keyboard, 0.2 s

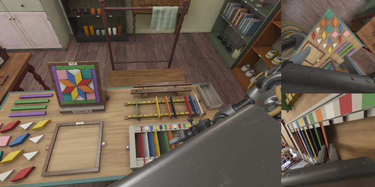R 201 765 241, -57 82 -5, 82 57 8, 12. L -684 371 206, 2 100 -1, -56 2 83, 110. Camera 803, 2 80 60, 100 -3 0

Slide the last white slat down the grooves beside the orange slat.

R> d11 r19 w7 z8
